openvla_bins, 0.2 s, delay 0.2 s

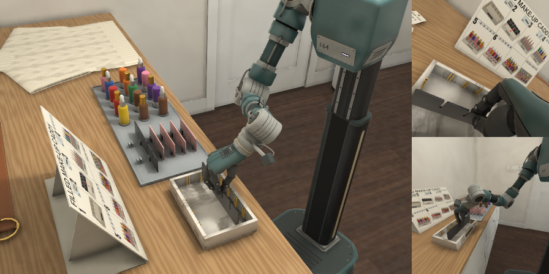R 37 143 1204, -8 79 61, -97 7 -22, 0, tips 14 39 124, 24 50 126, 6 55 125, -10 43 56, -22 42 51. Base. Camera 913, 2 -80 -60

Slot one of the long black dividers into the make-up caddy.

128 134 133 126 127 127 0 128 128 128 128 128 128 128 128 128 128 128 128 128 128 128 128 128 128
